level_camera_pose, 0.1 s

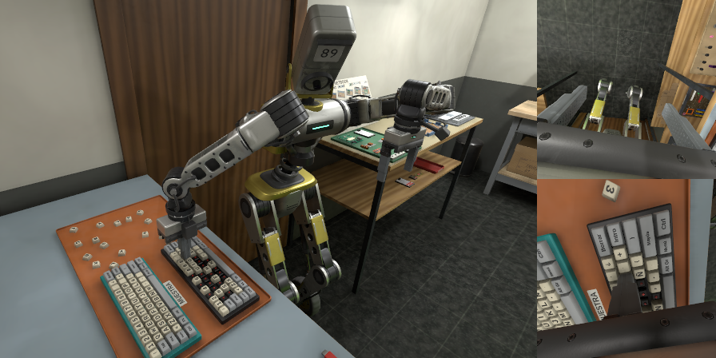R -193 574 642, 0 100 -1, 74 0 67, 0. L 359 377 769, 0 100 0, -82 0 -58, 110. Base. Camera 619, 2 47 88, 100 -4 0
R452644410500600499574500567000 L590594442500600500418500442110 B500500500

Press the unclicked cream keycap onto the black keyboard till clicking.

R452642411500600500574500567000 L590594442500600500418500443110
